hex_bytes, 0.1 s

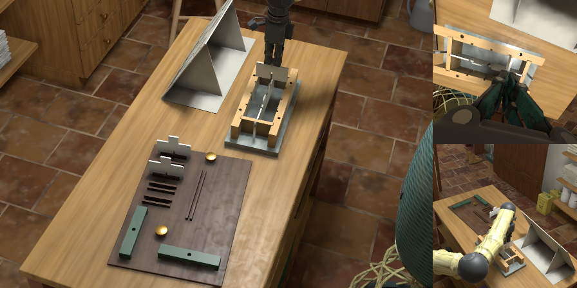R 197 1234 1566, -1 100 0, 29 0 96, 3. Camera 1415, 1 72 70, 100 -2 0

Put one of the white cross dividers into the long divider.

801805833800800800FFE
